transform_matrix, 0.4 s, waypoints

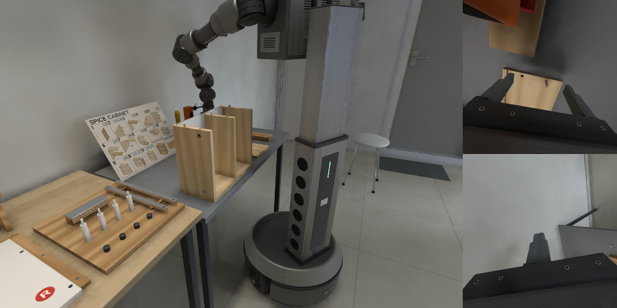R 621 -347 1230, 75 34 -57, -52 -24 -82, 0. L 483 255 819, 0 0 -100, 51 -86 0, 100. Base. Camera -790 856 1279, 79 -46 -40, -52 -86 -3
right matrix: 0.418 -0.518 0.746 0.621 -0.908 -0.239 0.343 -0.347 0.000 -0.821 -0.571 1.230; gripper: 0.000
left matrix: 0.858 0.513 0.003 0.483 0.513 -0.858 0.000 0.255 0.002 0.001 -1.000 0.819; gripper: 0.100
base: 0.000 0.000 0.000

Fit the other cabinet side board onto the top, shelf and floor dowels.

right matrix: 0.419 -0.516 0.747 0.621 -0.908 -0.239 0.343 -0.347 0.001 -0.822 -0.569 1.230
left matrix: 0.858 0.514 0.007 0.473 0.514 -0.858 -0.001 0.270 0.005 0.005 -1.000 0.790
